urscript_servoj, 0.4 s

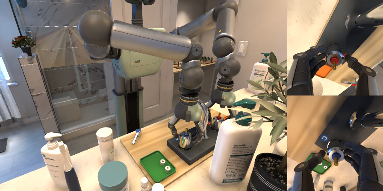R joints 108 20 -112 93 -73 15 118, 556 -93 86, 1 1 -100, 72 69 2, 52, tips 0 -36 145, 23 33 146, 0 34 147, -23 33 146. L joints 121 15 -133 97 -54 25 -163, 557 111 87, 1 1 -100, -88 -47 -1, 51, tips 0 35 145, 23 -33 146, 0 -34 147, -23 -33 146. Torso joints 756. Base. Camera 863 -468 467, -77 48 -41, 53 85 -1
servoj([1.8795, 0.3568, -1.9479, 1.6187, -1.2734, 0.2646, 2.0573]) # right
rq_move(150) # right
set_thumb([0.000, -0.036, 0.145]) # right
set_index([0.023, 0.033, 0.146]) # right
set_middle([0.000, 0.034, 0.147]) # right
set_ring([-0.023, 0.033, 0.146]) # right
servoj([2.1115, 0.2561, -2.3138, 1.6852, -0.9413, 0.4400, -2.8462]) # left
rq_move(151) # left
set_thumb([0.000, 0.035, 0.145]) # left
set_index([0.023, -0.033, 0.146]) # left
set_middle([0.000, -0.034, 0.147]) # left
set_ring([-0.023, -0.033, 0.146]) # left
set_torso([0.756])
set_base([0.000, 0.000, 0.0000])

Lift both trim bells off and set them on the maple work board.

servoj([1.8800, 0.3573, -1.9486, 1.6192, -1.2728, 0.2649, 2.0531]) # right
rq_move(171) # right
set_thumb([0.000, -0.031, 0.145]) # right
set_index([0.023, 0.029, 0.147]) # right
set_middle([0.000, 0.029, 0.147]) # right
set_ring([-0.023, 0.029, 0.147]) # right
servoj([2.1082, 0.2567, -2.3123, 1.6817, -0.9438, 0.4404, -2.8360]) # left
rq_move(172) # left
set_thumb([0.000, 0.030, 0.145]) # left
set_index([0.023, -0.028, 0.146]) # left
set_middle([0.000, -0.029, 0.147]) # left
set_ring([-0.023, -0.028, 0.146]) # left
set_base([0.000, 0.000, 0.0003])
